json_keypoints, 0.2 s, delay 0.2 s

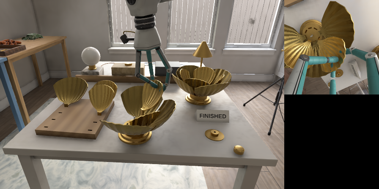R 428 -385 158, 7 -12 -99, 49 -86 14, 35, tips 0 14 188, 22 18 199, -22 18 199. Base. Camera -161 -340 418, 90 -1 -43, -2 -100 -1
{"arm": {"points": [419.5, -369.8, 276.4, 414.2, -361.2, 153.7, 441.2, -408.3, 161.5], "thumb": [0.0, 14.1, 188.3], "index": [22.5, 18.1, 199.2], "middle": [-22.5, 17.7, 199.1]}, "base": [0.0, 0.0, 0.000]}

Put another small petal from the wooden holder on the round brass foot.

{"arm": {"points": [418.0, -371.4, 263.5, 417.5, -370.7, 142.1, 435.7, -403.4, 147.7], "thumb": [0.0, 29.9, 178.7], "index": [14.5, -2.9, 195.2], "middle": [-14.5, -2.3, 195.1]}, "base": [-0.1, 0.0, 0.000]}
